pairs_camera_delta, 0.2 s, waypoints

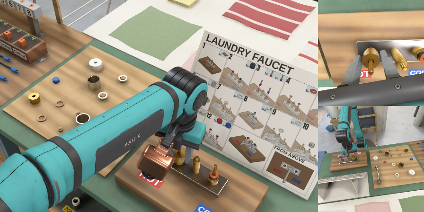R 50 122 967, 0 69 72, 91 30 -28, 38. Camera 873, 0 -69 -72

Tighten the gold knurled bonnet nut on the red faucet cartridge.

position x=+1 y=+0 z=+1 rotation rx=+0.0 ry=-8.7 rz=-9.0 grip=+8
